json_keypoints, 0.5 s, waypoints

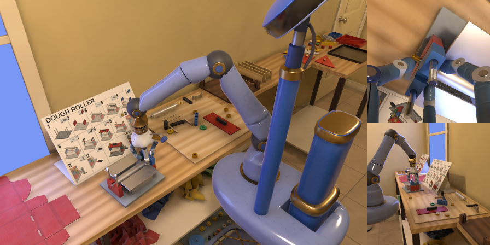R 399 320 85, 1 -6 -100, -9 99 -7, 38, tips 0 -30 146, 21 14 145, -22 14 145. Base. Camera -396 796 909, 62 -53 -58, -66 -75 -1
{"arm": {"points": [397.8, 328.1, 205.0, 402.1, 291.7, 87.1, 396.8, 349.2, 83.3], "thumb": [0.0, -30.0, 146.4], "index": [21.3, 13.5, 144.9], "middle": [-21.5, 13.7, 145.4]}, "base": [0.0, 0.0, 0.000]}

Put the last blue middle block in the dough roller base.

{"arm": {"points": [398.2, 327.5, 242.8, 402.8, 288.6, 125.1, 397.0, 351.0, 121.0], "thumb": [0.0, -30.1, 146.6], "index": [24.2, 14.4, 145.7], "middle": [-24.0, 14.5, 146.0]}, "base": [0.1, 0.2, 0.001]}
